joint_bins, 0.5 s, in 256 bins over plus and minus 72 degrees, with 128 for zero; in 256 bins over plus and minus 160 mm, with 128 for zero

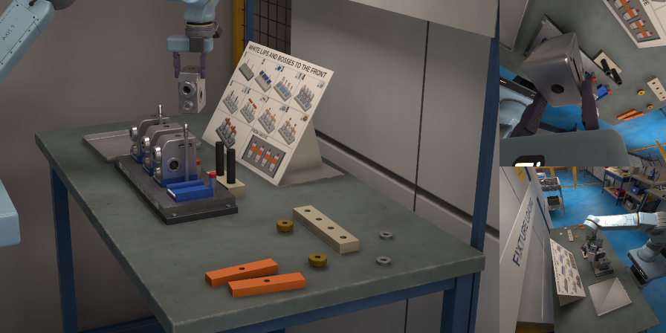R joints -20 41 -46 70 -1 96 72, 643 -43 252, 1 0 -100, 83 -56 1, 51. Torso joints 521. Base. Camera -64 -1854 707, 40 86 -33, 91 -42 0

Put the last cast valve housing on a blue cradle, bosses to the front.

141 135 113 123 136 137 155 144 128 128 128 128
